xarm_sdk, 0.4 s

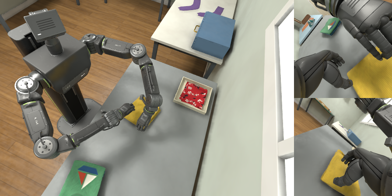R 459 52 880, 1 26 -97, 3 97 26, 51, tips 12 8 104, 17 71 105, 3 71 105, -10 72 102, -23 74 92. L 580 47 880, 1 21 -98, 3 98 21, 51, tips 12 -7 104, 18 -71 105, 3 -71 105, -11 -72 102, -23 -74 92. Base. Camera 752 -331 1797, -22 49 -84, 83 55 10
right.set_servo_cartesian([459.1, 51.8, 880.0, 164.9, 0.0, 178.0])
right.set_gripper_position(540)
right.move_thumb(12.2, 7.5, 104.4)
right.move_index(17.4, 71.3, 105.1)
right.move_middle(3.2, 71.4, 105.0)
right.move_ring(-10.5, 71.6, 102.0)
right.move_little(-23.0, 73.9, 92.0)
left.set_servo_cartesian([580.2, 47.2, 880.3, 168.1, 0.0, 178.1])
left.set_gripper_position(543)
left.move_thumb(12.4, -7.3, 104.3)
left.move_index(17.8, -71.3, 105.2)
left.move_middle(3.2, -71.3, 105.1)
left.move_ring(-10.8, -72.2, 101.9)
left.move_little(-23.1, -73.8, 91.6)
base.move(0.0, 0.0, 0.0)

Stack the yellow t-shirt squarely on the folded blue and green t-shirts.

right.set_servo_cartesian([457.4, 50.9, 866.5, 167.0, -0.1, 178.0])
right.set_gripper_position(539)
right.move_thumb(12.3, 7.3, 104.4)
right.move_index(17.4, 70.6, 105.1)
right.move_middle(3.2, 70.8, 104.7)
right.move_ring(-10.4, 71.4, 102.0)
right.move_little(-22.9, 73.9, 92.0)
left.set_servo_cartesian([581.8, 49.5, 867.6, 170.1, -0.1, 178.1])
left.set_gripper_position(545)
left.move_thumb(12.5, -7.9, 104.3)
left.move_index(17.7, -70.7, 105.2)
left.move_middle(3.2, -71.0, 105.2)
left.move_ring(-10.8, -72.0, 101.9)
left.move_little(-23.1, -73.3, 91.6)
base.move(-0.2, 0.1, 0.0)
